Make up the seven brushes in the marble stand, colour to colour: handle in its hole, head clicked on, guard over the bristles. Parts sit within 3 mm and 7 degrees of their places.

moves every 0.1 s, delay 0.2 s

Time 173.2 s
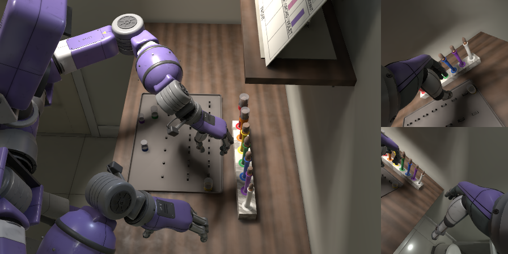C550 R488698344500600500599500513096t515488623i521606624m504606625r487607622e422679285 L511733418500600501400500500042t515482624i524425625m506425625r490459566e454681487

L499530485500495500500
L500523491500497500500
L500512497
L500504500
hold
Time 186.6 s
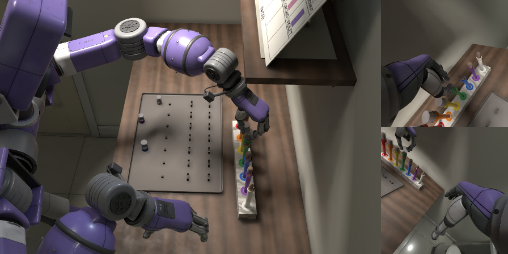C550 R488698344500600500599500514096t515488623i521606624m504606625r487607622e422679285 L538717426500600499409500542016t515472624i523440625m506440625r490457556e456677481

L500507500
hold
hold
hold
L500501500t501494499i499504499m500502499
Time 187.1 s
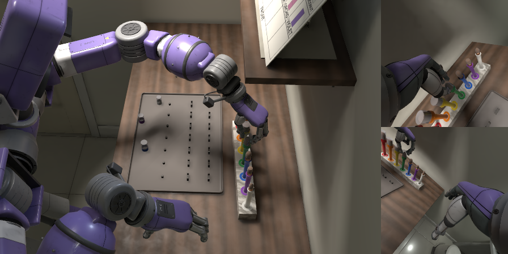C550 R488698344500600500599500514096t515488623i521606624m504606625r487607622e422679285 L538721426500600499409501542016t515472624i523441625m506440625r490457556e456679481

Lt499500500i500501500m500501500
Lt500501500i500499500m500499500
L500500501t500501500i500498500m500498500
Lt500501500i500497500m500497500
L500497500t500502500i500497500m500497500
L497489500500501500500t500508500i500489500m500490500r500501504
L493481501500502500500m500490500r500503506
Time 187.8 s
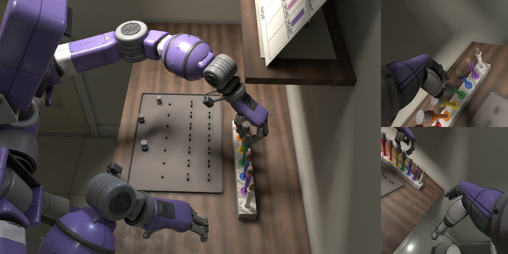C550 R488698344500600500599500514096t515488623i521606624m504606625r487607622e422679285 L538721427500600499409500542020t515474624i523438626m506438625r490457556e456679481

L482480504500504500500t500504500r500503507
L470484506500506500500r500501506e487490527
L459494509500508500500i500499500r500500504e481493536
L451503510500511500500r500500503
L449514511500514501500
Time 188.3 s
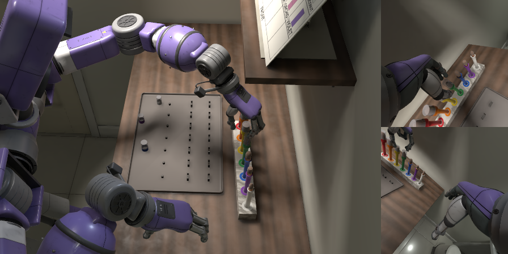C550 R488698344500600500599500514096t515488623i521606624m504606625r487607622e422679285 L531713428500600499412501547038t514480624i523427626m506427625r490460563e453675488

L452521512500517501500r500500501
L455523511500518501500
L457525511500519501500
L459526511500519501500e477514524
L460527511500519501500e476513522
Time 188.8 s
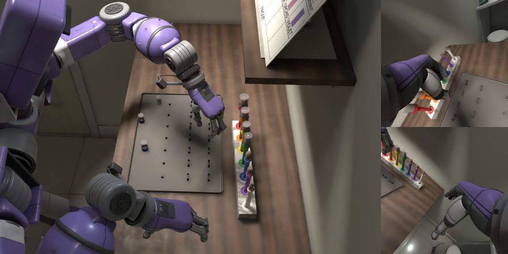C550 R488698345500600500599500514096t515488623i521606624m504606625r487607622e422679285 L506720434501600500427501568038t515480624i523427626m506427625r490460566e440680507

L458528512500519501500e475514520
L456527512500519500500e473515519
L455529513500517501500e471515519
L456526512500514501500e471511517
L457524512500510501500e470506516
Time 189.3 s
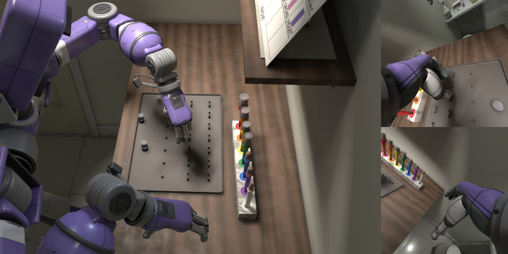C550 R488698344500600500599500514096t515488623i521606624m504606625r487607622e422679285 L483734440501600500455500589038t515480624i523427626m506427625r490460566e426688519

L458522511500508501500
L467516509500506500500
L477511506500504500500
L489506503500502501500
L497502501
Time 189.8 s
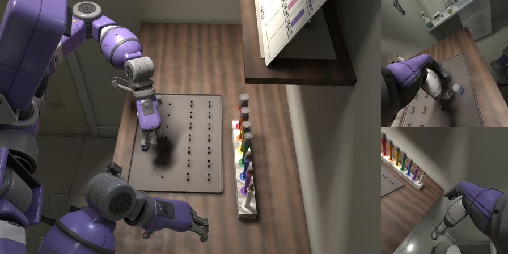C550 R488698345500600500599500514096t515488623i521606624m504606625r487607622e422679285 L460746446501600500473501596038t515480624i523427626m506427625r490460566e409692528

hold
hold
L500507501t500497500i500504500m500503500
L500514501t500494500i500506500m500505500
L500516501i500506500
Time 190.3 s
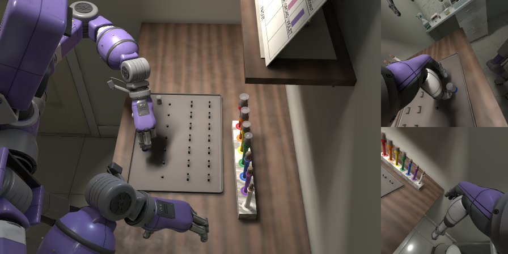C550 R488698344500600500599500514096t515488623i521606624m504606625r487607622e422679285 L458747447500600500474500597038t515480624i523427626m506427625r490460566e408692528

L500513500t500495500i500506500m500505500
L499508500t500495500i500506500m500505500
Lt500495500i500506500m500505500
Lt500495500i500506500m500505500
Lt500495500i500506500m501505500
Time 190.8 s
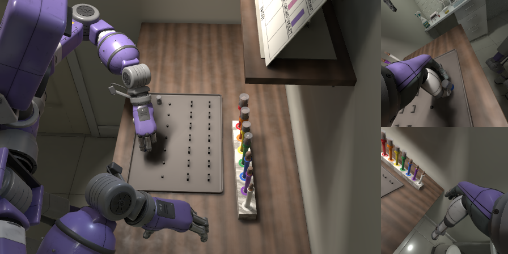C550 R488698344500600500599500514096t515488623i521606624m504606625r487607622e422679285 L458754447500600500474500597023t515473625i523435626m506434625r490460566e408694528

Lt501500500i500501499m501505500
Lm500502500
Lt501493498i499505498m500501499
Lt501487497i499507499m499502499r500500497
Lt500488497m500502498
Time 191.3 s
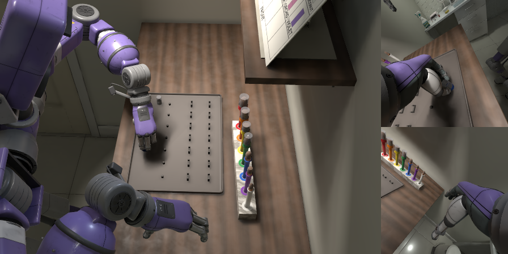C550 R488698344500600500599500514096t515488623i521606624m504606625r487607622e422679285 L458754447500600500474500597017t515472625i524439625m507440626r490460566e408694528

Lm500503498r500500497
L501499500m500504498r500500497
L503493499t502490498r500500497
L506487498500499500500i499507498
L516483494500497500500t503490498r500499497
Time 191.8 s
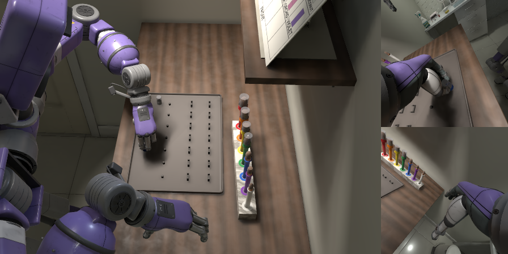C550 R488698344500600500599500514096t515488623i521606624m504606625r487607622e422679285 L458754447500600500474500597014t513469624i524440626m506439625r490460562e408694528

L527481490500496500500
L537478487500494500500e531493486
L543475485500491500500r500499498e534490483
R500500500 L545472484500488500500t502489497r500499498e533488482
L544471484500486500500e532487480
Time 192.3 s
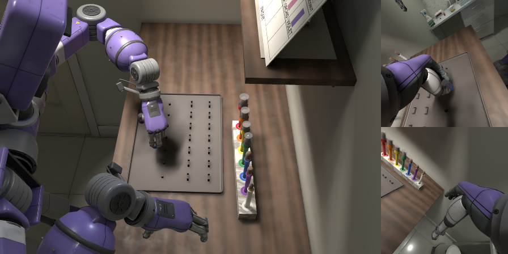C550 R488698344500600500599500514096t515488623i521606624m504606625r487607622e422679285 L469745443500600500468500595014t514469625i524440626m506439625r490459558e417692524

L544470484500484499500t503488496i498507497r500499499
L544471485501482499500t503487496i498508497m500505498
L543472485500481499500
L542473484500480499500
L542475483500481500500e525481471
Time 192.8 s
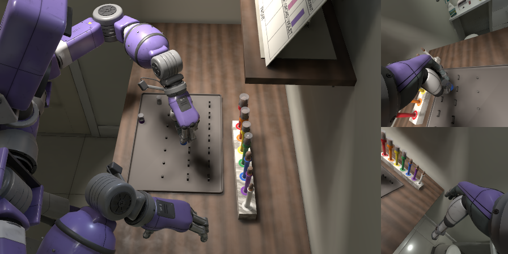C550 R488698345500600500599500514096t515488623i521606624m504606625r487607622e422679285 L493729435499600500444500583014t514469624i524440626m506439625r490457556e434685513

L544476482500481500500
L545479480500483499500
L547482478501484499500
L546488478501487499500
L544492478500489499500
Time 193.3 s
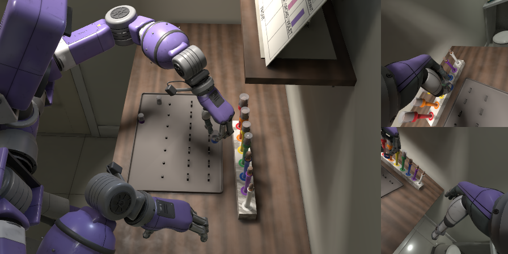C550 R488698345500600500599500514096t515488623i521606624m504606625r487607622e422679285 L516716425499600499419499559014t515469624i524440626m507439625r490457556e448676496

L534498482500492499500
L524501487500494499500
L513502494
hold
hold
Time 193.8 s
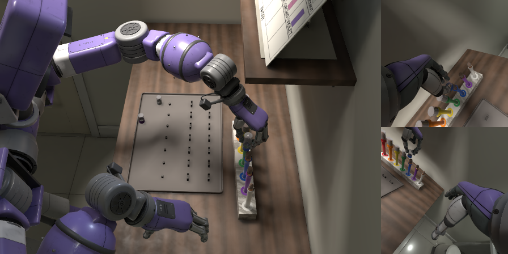C550 R488698344500600500599500514096t515488623i521606624m504606625r487607622e422679285 L537712415499600500409499542014t515469624i524440626m507439625r490457556e458674472

L500501500
hold
L500503499499500500500
L500506499497500500500e500501503
L500511500
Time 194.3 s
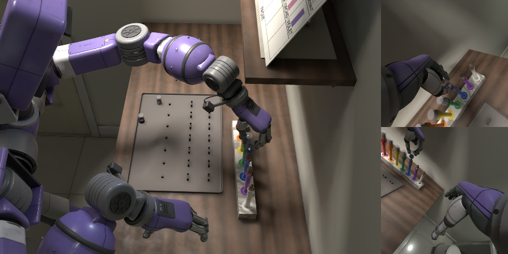C550 R488698344500600500599500514096t515488623i521606624m504606625r487607622e422679285 L537712415500600500409500542014t515469624i524440626m507439625r490457556e458674472

L500516500
L500519500
L500518500
L500513500
L500508500
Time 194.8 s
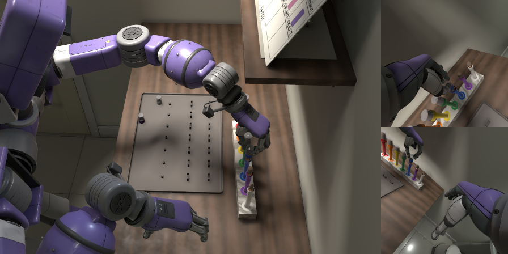C550 R488698344500600500599500514096t515488623i521606624m504606625r487607622e422679285 L537719414500600497409501542014t515469624i524440626m507439625r490457556e458677474

L500504500
hold
hold
Lt501494498i499504499m500502499
L500501501t499500500i500501500m500501500
Lt500501500i500499500m500499500
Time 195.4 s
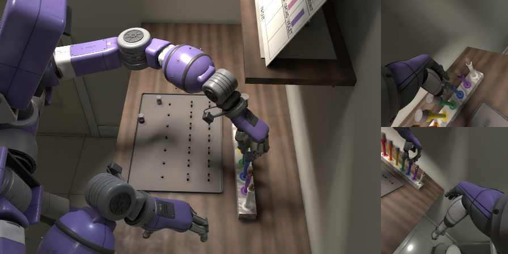C550 R488698344500600500599500514096t515488623i521606624m504606625r487607622e422679285 L537723414500600497409501542014t515469624i524440626m507440625r490457556e458680474

L500500500t500501500i500498500m500498500
Lt501501500i500497500m500497500
L500497500t501502500i500497500m500497500
L498490501500501500500t501508500i500490499m500492500r500501504
L493483504500502500500i500490499m500491500r500501505
L482482511500504500500r500501505
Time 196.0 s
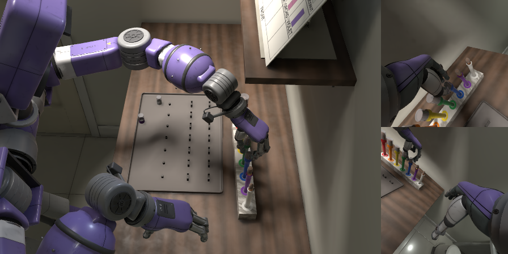C550 R488698344500600500599500514096t515488623i521606624m504606625r487607622e422679285 L537723414500600497409501542020t515472625i524437626m507437625r490457556e458679474

L471484518500506500500t500502500r500501505
L463490525500508500500i499500500r500501505e481493544
L459498528500510500500r500501504
L457505530500512500500
L458511531500514501500
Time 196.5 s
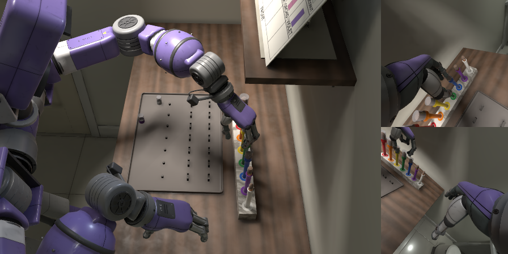C550 R488698345500600500599500514096t515488623i521606624m504606625r487607622e422679285 L526715421500600497413501550036t515479625i524427625m507428625r490459564e453676488

L460514532501516501500
L461516531501517501500
L463517529500518501500
L464519528500519501500
L466520528501519500500
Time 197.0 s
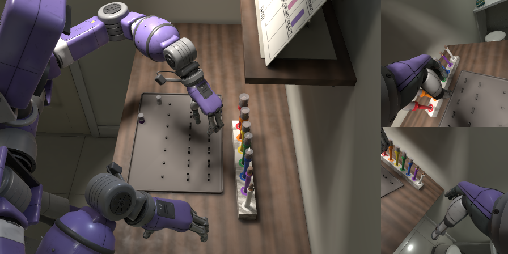C550 R488698344500600500599500514096t515488623i521606624m504606625r487607622e422678285 L503721439500600498431501573036t515479625i523428625m507428625r490460566e434683513

L466520528501519500500e469509522
L465521529500519501500e470507519
L464521529500518501500
L464521529501517500500
L463522529501515500500
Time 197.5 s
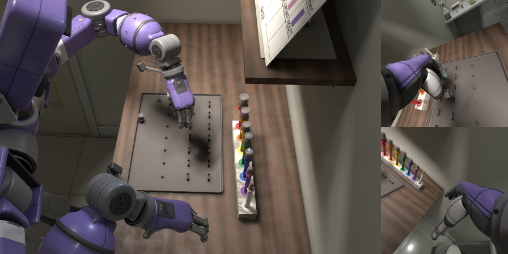C550 R488698344500600500599500514096t515488623i521606624m504606625r487607622e422679285 L484731454500600499460501592036t515479625i523428625m507428625r490460566e417688524

L463522529500513501500
L462522530500512501500
L464520528501509500500
L467518524501507500500
L474515519500505501500
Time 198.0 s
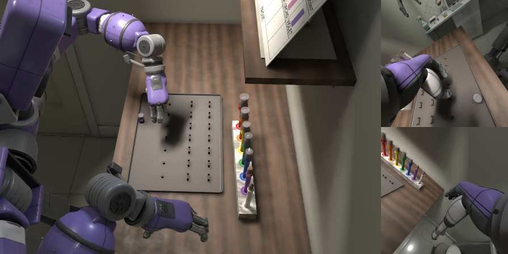C550 R488698344500600500599500514096t515488623i521606624m504606625r487607622e422679285 L466742469500600500483500599036t515479625i523428625m507428625r490460566e401690530

L482511513500504501500
L491506507
hold
hold
hold
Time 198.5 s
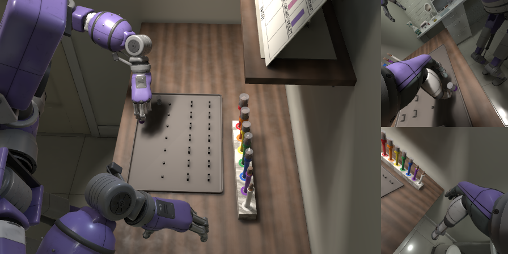C550 R488698344500600500599500514096t515488623i521606624m504606625r487607622e422679285 L454749478501600500492500600036t515479625i523428625m507428625r490460566e389689532

L499507500t500494500i500504500m500505500
L499513500
L499515500t500494500i500504500
L500512500t500495500i500504500m500505500
L500507499t500495500i500504500
Lt500495500i500504500m500505500
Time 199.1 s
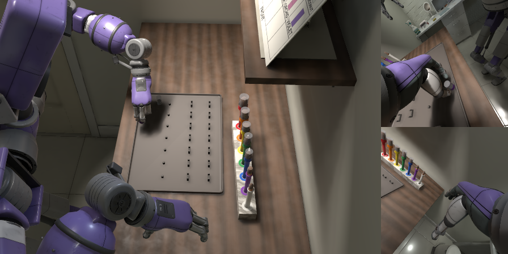C550 R488698345500600500599500514096t515488623i521606624m504606625r487607622e422679285 L453753478500600500491500600026t515473625i523432625m507432625r490460566e390690532

Lt500495500i500504500m500505500
Lt500495500i500504500m500505500
Lt500497500i500505500m500505500
Lt500497499i500501500m500501500
Lt500492497i500502499m499502498r500500499
